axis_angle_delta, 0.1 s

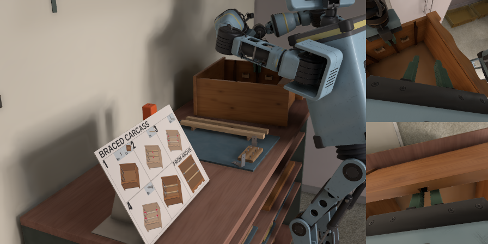R 569 -283 151, 0 0 -100, -96 -28 -1, 13. L 473 -119 312, -28 -65 -71, -91 41 -1, 34. Base. Camera -617 1705 750, 61 -70 -36, -76 -65 -2

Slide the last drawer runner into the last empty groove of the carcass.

right position: -0.1 -0.1 -1.4; rotation: 0.48 0.84 -0.26 0.2; gripper: 0.0
left position: 0.0 0.0 -0.1; rotation: 0.32 0.94 -0.16 0.1
base: 0.0 0.0 0.0
